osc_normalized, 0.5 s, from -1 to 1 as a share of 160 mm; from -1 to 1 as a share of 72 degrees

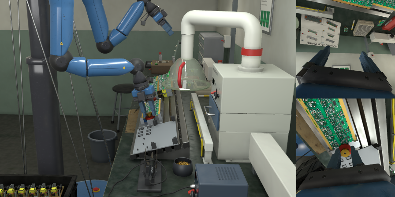R 404 -146 98, 26 0 -97, 94 -23 26, 33. L 502 323 428, 64 16 -75, -6 98 16, 94. Base. Camera 452 -1659 608, -3 96 -28, 100 4 0

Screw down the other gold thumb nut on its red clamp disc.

[0.002, 0.000, 0.001, -0.206, 0.001, 0.770, 0.30, 0.000, 0.000, 0.000, 0.000, 0.000, 0.000, -1.00, 0.000, 0.000, 0.000]
